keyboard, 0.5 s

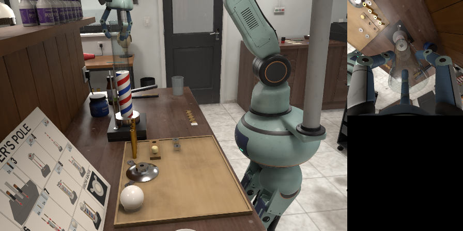R -204 102 1022, -13 99 -1, -48 -6 87, 53, tips 0 -35 146, 30 17 146, -30 17 146. Base. Camera 494, -1 39 92, 100 3 0

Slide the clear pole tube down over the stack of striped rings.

> f9 x15
